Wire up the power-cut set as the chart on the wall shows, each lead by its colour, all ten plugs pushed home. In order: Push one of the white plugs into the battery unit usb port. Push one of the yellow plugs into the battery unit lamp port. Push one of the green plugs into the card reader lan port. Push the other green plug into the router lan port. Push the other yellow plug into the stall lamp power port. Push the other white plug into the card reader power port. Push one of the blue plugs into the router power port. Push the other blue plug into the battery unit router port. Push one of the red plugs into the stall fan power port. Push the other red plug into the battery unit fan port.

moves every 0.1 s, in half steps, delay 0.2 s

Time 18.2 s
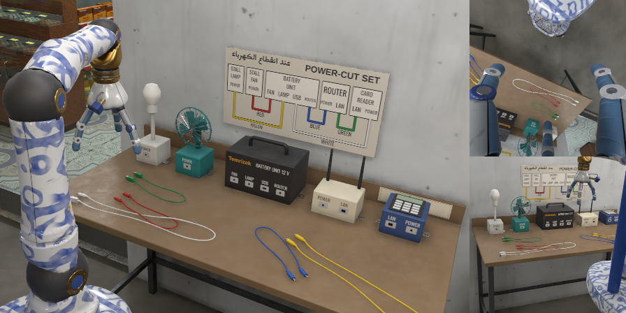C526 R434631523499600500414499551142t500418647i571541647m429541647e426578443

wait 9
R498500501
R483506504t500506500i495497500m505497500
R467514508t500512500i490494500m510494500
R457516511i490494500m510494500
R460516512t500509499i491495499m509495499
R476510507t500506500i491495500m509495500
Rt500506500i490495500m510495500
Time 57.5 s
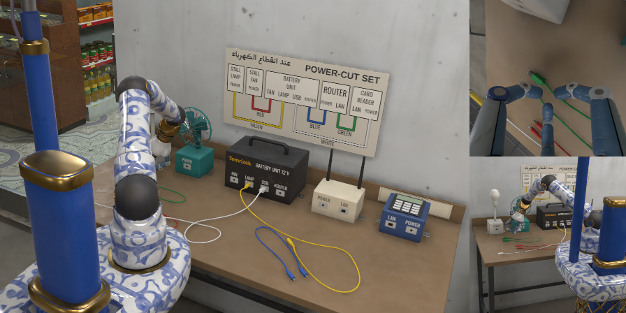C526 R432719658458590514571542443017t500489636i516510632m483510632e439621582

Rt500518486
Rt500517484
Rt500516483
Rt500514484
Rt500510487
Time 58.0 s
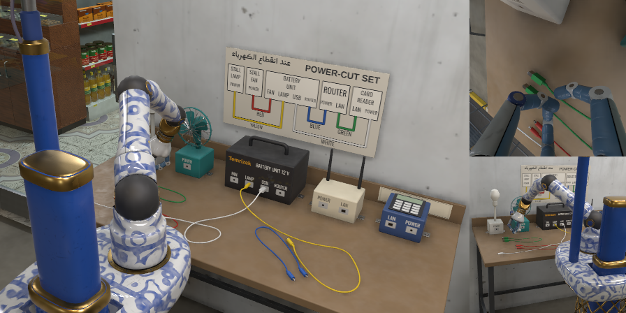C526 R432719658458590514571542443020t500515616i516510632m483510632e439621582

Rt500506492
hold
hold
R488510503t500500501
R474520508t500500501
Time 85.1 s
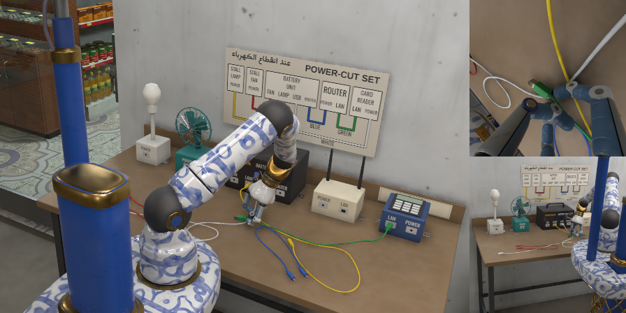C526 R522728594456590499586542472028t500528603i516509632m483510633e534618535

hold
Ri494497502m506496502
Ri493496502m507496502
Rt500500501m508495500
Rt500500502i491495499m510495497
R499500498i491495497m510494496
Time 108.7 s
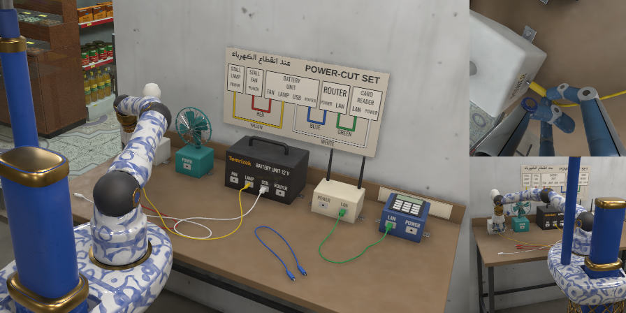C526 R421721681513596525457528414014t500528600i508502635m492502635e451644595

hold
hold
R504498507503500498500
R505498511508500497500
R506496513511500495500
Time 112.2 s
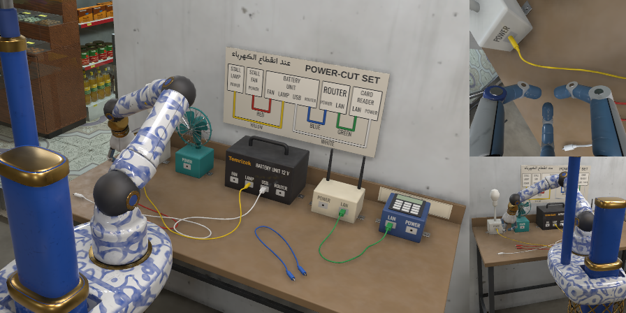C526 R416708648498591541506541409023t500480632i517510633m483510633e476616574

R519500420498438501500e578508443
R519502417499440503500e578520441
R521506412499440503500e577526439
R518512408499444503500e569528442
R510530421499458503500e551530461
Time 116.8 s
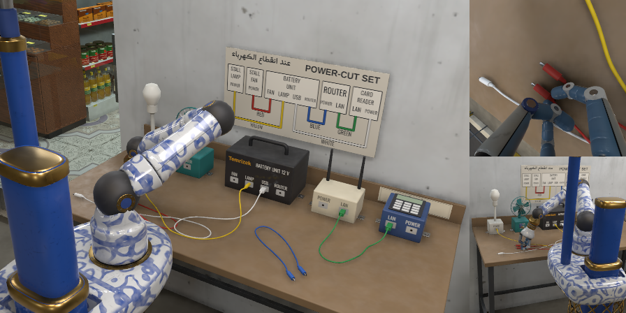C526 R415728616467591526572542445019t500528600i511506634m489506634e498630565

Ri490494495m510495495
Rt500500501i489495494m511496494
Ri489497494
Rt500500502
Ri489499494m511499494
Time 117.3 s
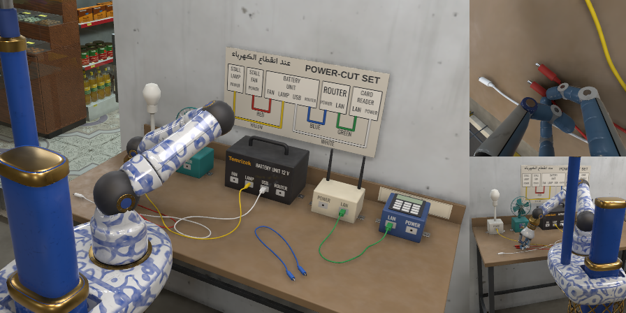C526 R415728616467591526572542445014t500528601i508501635m491501635e498630565

hold
hold
hold
R502482499
R498464494500498500500
R489460473500490500500e507480478
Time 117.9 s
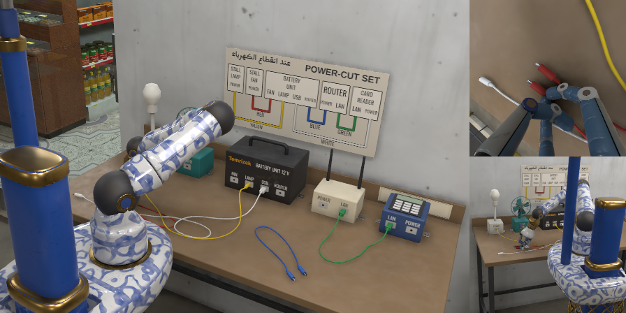C526 R415728616467591525572542445014t500528602i508501635m491501635e498629565

R481468450498480501500
R477480433498468501500
R474496428500460500500
R475514433500466500500
R480528444498476501500e504522509
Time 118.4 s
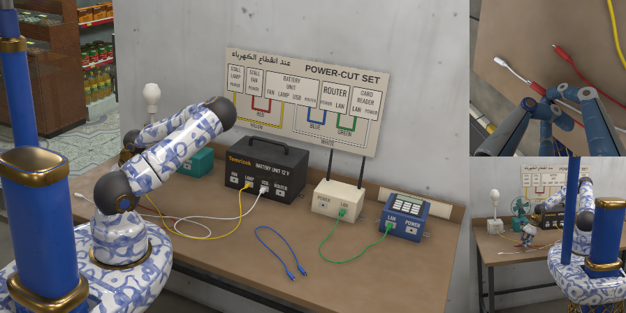C526 R412720605463591519581542459014t500528602i508501635m492501635e500626560

R488536467
R495534489498496501500
R499522498
hold
hold
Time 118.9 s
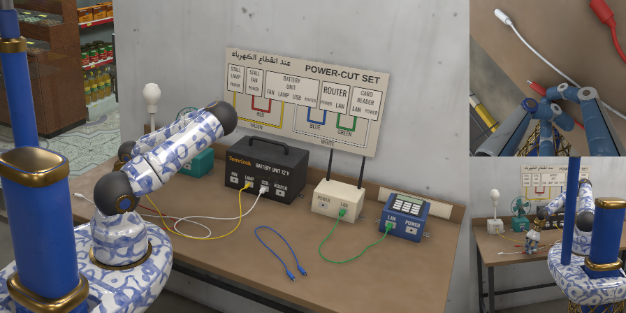C526 R408728595460591513586542471014t500528602i508501635m492501635e500630563

hold
Rt500476524i498503497m502503497
Rt500459531i503507497m497506497
Rt500457526i509511496m491510496
R500496500i510510497m490510497
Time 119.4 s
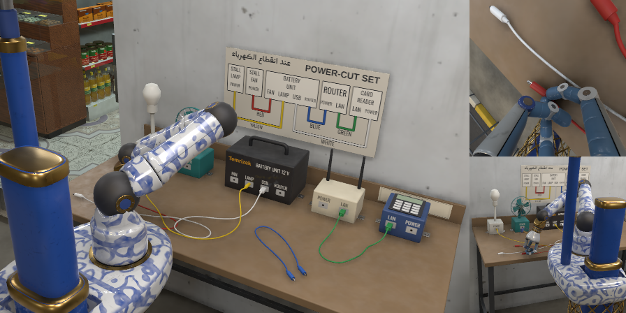C526 R408728595460591513586542471002t500504624i511504634m489504634e500631563

R502482499t500484505i505504499m495505499
R501466502i502500501m498500501
R490456514i500498502
R473456532500502500500
R450476555500506500500e461500545
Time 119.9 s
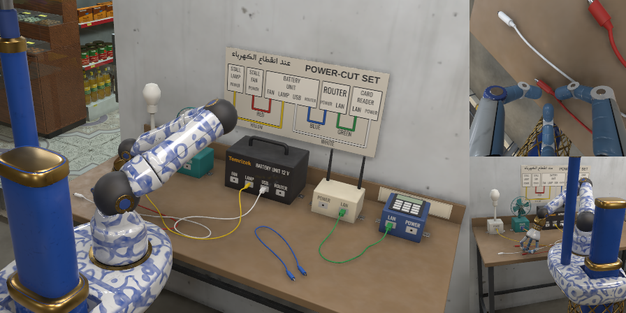C526 R406721597460591513586542471023t500481633i517510632m483510632e499627561

R435500572500510500500e443514569
R432510574503512501500e436516569
R438510565503510501500e441518559
R451508552e452518544
R464506540e465516530
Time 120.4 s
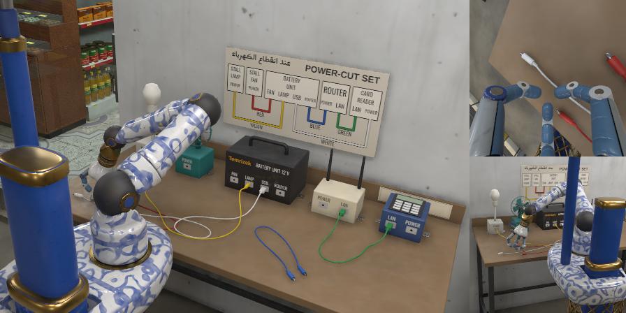C526 R390720614461591516583542464023t500480633i517510633m483509632e486629576

R481504522503502501500e481506515
R493500507e492500506
hold
R500500500500500500500
hold
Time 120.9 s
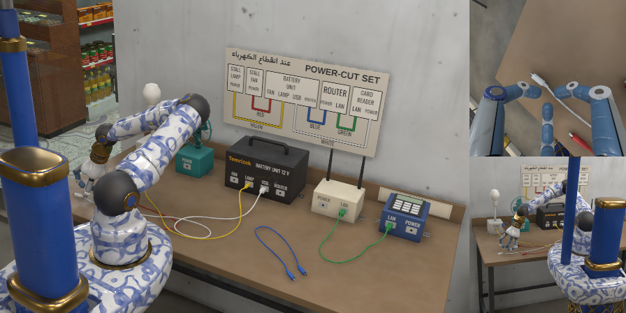C526 R387721618461591517583542464023t500480633i517510633m483509632e481631580

hold
Rt500506503
Rt500510505
Rt500516498
Rt500520489
Rt500520488
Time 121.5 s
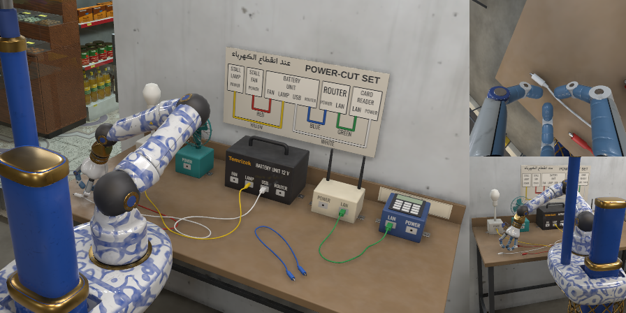C526 R387721618461591517583542464017t500490636i517510633m483509632e481631580

Rt500518486
Rt500517485
Rt500516484
Rt500514483
Rt500510487
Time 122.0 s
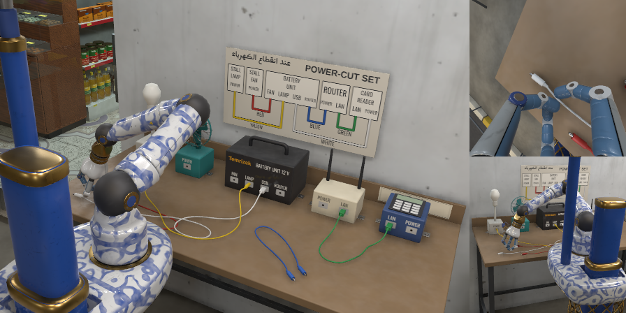C526 R387721618461591517583542464021t500516617i517510633m483509632e481631580

Rt500505492
hold
R498500501
R483510507500502500500
R468522509t500500501
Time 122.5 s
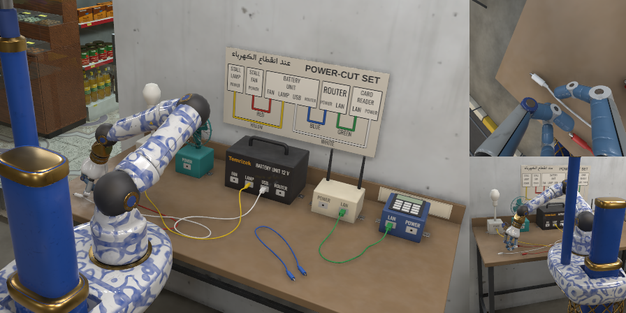C526 R387721618461591517583542464029t500528601i517510633m483509632e480631580

R469530508500502500500
R484530506
R497520502
Rt500500498
hold
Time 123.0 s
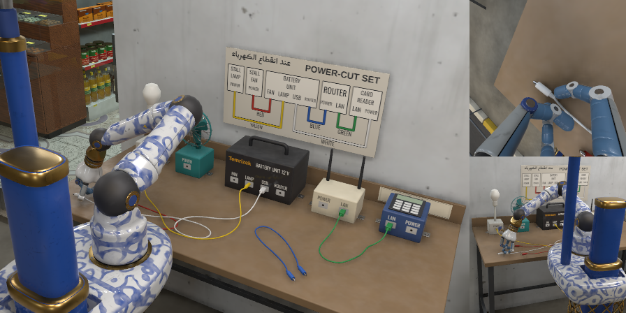C526 R381728620462591517583542463029t500528602i517510633m483509632e475635585

Rt500500498
Ri493496502m507496502
Ri493496501
Rt500500501i492495500m507496501
Ri491494497m509495498
Rt500500502i490494496m510495496
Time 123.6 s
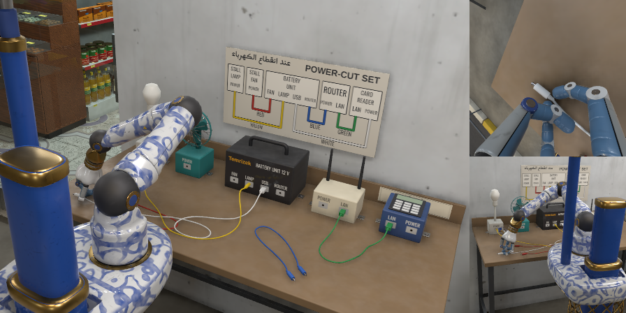C526 R381728620462591518583542463021t500528600i512507634m488507634e475635585

Ri490495496m510495496
Ri489496494m511496494
Rt500500499
Rt500500497
Rm511499494
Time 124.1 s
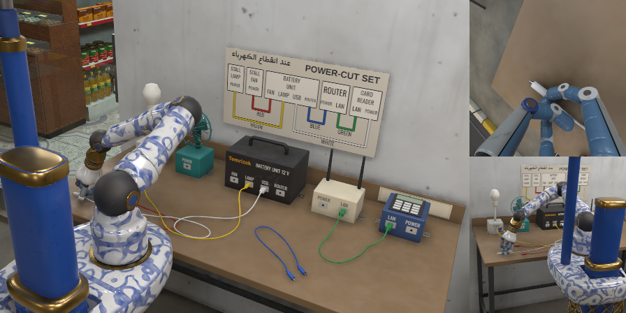C526 R381728620462591518583542463014t500528602i508501635m491501635e475635585

Rt500500499
hold
hold
R500482500
R500464500
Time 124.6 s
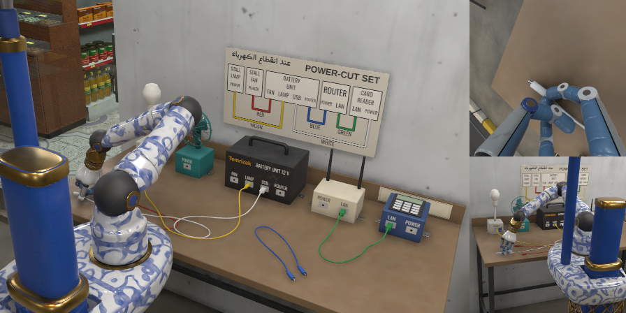C526 R381728620462591518583542463014t500528600i509501635m492501635e475635585

R500444500e510478486
R499432498
R500428500
R500436500
R500462500
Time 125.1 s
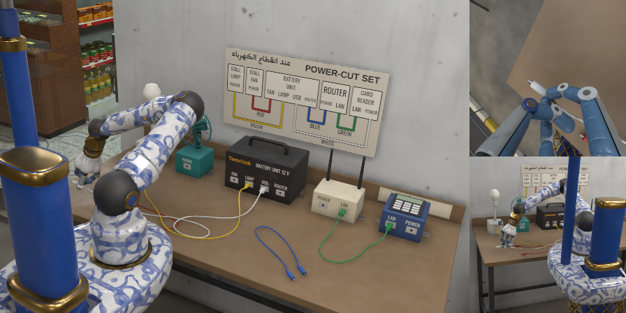C526 R381713620462591518583542463014t500528600i509501635m492501635e477628581

hold
hold
hold
hold
B500497500
R500498500 B501489500
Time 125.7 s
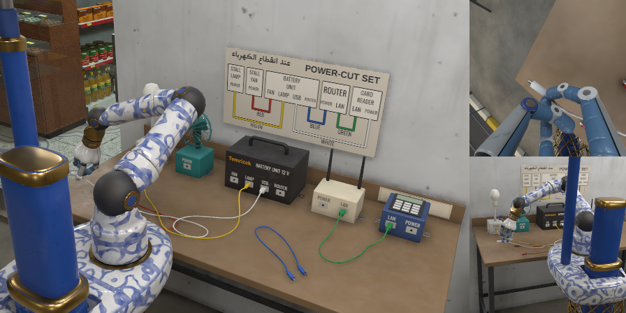C526 R381708620461591518583542463014t500528600i509501635m492501635e477626579

B502476500
B503464499
B503454499
B503447499
B504442499
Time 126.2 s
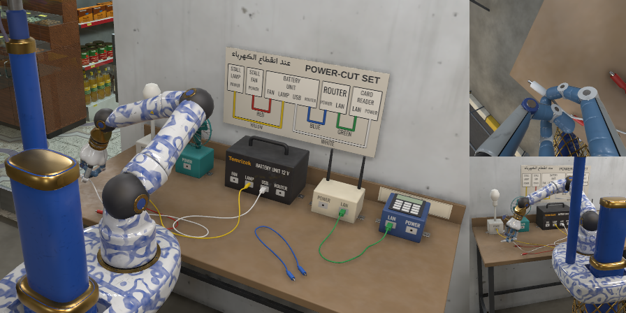C526 R392708615462591518583542463014t500528600i509501635m492501635e490626573

B505441499
B504443499
B503449499
R497500499 B503458500
B503469500
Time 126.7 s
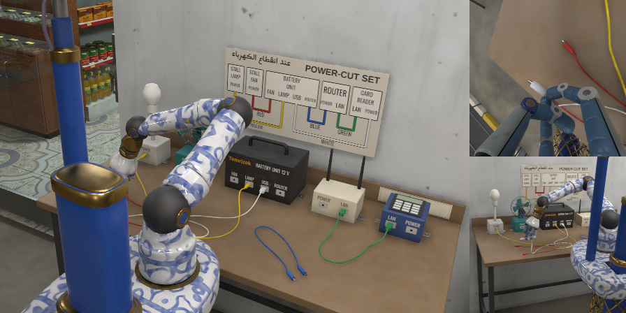C526 R419708601461591518582542462014t500528600i509501635m492501635e517626559

B502481499
hold
hold
hold
hold
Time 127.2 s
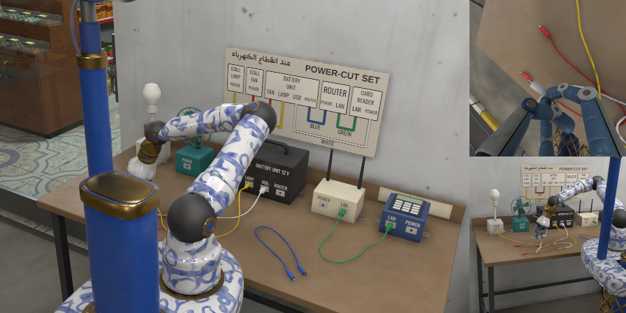C526 R429708596462591518582542462014t500528600i509501635m492501635e525626555

R519498492
R539500486
R562500477500502500500
R580500472500504500500
R597498466500508500500
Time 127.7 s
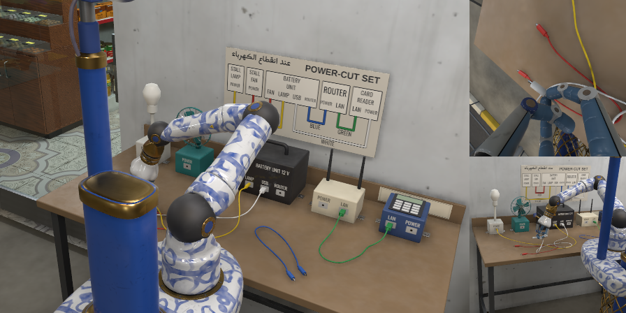C526 R437708594462591518582542462014t500528600i509501635m492501635e531625551

R610500462501512497500e577490417
R615500459501516497500e573488405
R615500459501518497500e565486396
R613500460501520497500
R614500462502524496500
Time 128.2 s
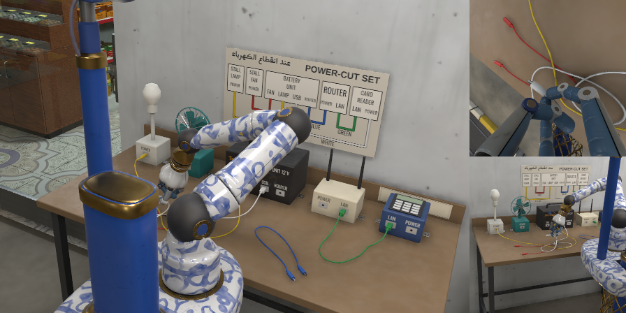C526 R465708584465590524577542453014t500528600i509501635m492501635e550621527

R614500462502528496500
R613500460502530496500e524490382
R611500461501530494500e516494385
R612500463501530494500
R612500463501532494500
